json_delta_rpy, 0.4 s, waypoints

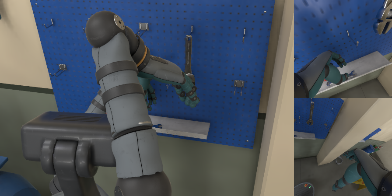R 260 54 453, 0 0 -100, 100 0 0, 96, tips 15 -12 123, 21 106 124, 4 106 125, -13 107 122, -28 104 102. L 464 510 119, 25 -18 -95, -68 -73 -3, 25, tips 15 -27 124, 24 -67 126, 7 -68 125, -10 -40 66, -21 -39 59. Camera -10 -442 842, 36 75 -54, 88 -47 -6

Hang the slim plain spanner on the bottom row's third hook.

{"right": {"position": {"x": 0.0, "y": -0.3, "z": 0.1}, "rotation": {"roll": 0.1, "pitch": -0.1, "yaw": 0.0}}, "left": {"position": {"x": 11.1, "y": 14.1, "z": -79.7}, "rotation": {"roll": 11.7, "pitch": 13.3, "yaw": -0.3}, "grip": 0.27, "thumb": {"thumb_x": -0.2, "thumb_y": 0.4, "thumb_z": 0.1}, "index": {"index_x": 0.0, "index_y": 0.1, "index_z": 0.0}, "middle": {"middle_x": 0.0, "middle_y": -0.2, "middle_z": 0.1}, "ring": {"ring_x": 0.0, "ring_y": 0.0, "ring_z": 0.1}, "little": {"little_x": 0.2, "little_y": 0.0, "little_z": 0.1}}}
